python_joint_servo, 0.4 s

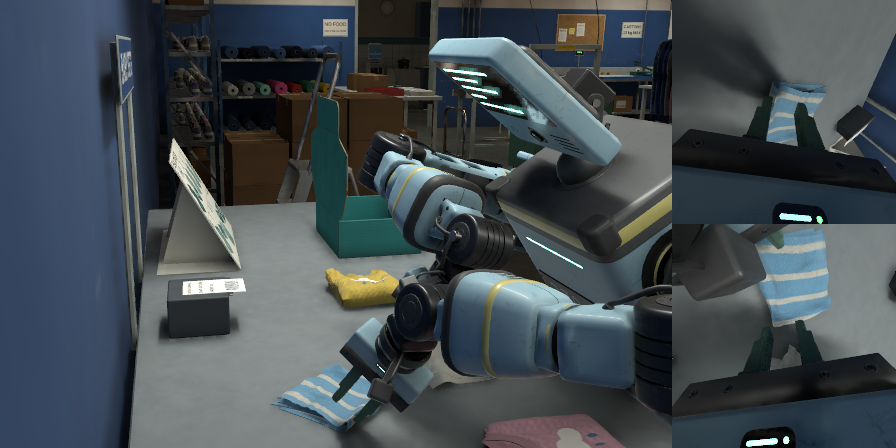R joints 142 -7 -98 97 88 -100 60, 444 58 79, 39 -30 -87, 56 -67 49, 30. L joints 134 49 -106 119 -100 44 122, 532 111 38, 35 -49 -79, 62 -52 59, 30. Torso joints 305. Base. Camera 750 979 515, -21 -95 -24, -98 22 0
right.servo_j([2.475, -0.128, -1.717, 1.691, 1.529, -1.752, 1.049])
right.gripper.move(0.030)
left.servo_j([2.345, 0.853, -1.846, 2.069, -1.740, 0.770, 2.125])
left.gripper.move(0.030)
torso.move(0.305)
base.move(0.000, 0.000, 0.000)

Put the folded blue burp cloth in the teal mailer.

right.servo_j([2.481, -0.014, -1.569, 1.699, 1.709, -1.744, 1.055])
left.servo_j([2.374, 0.876, -1.835, 2.094, -1.694, 0.810, 2.111])
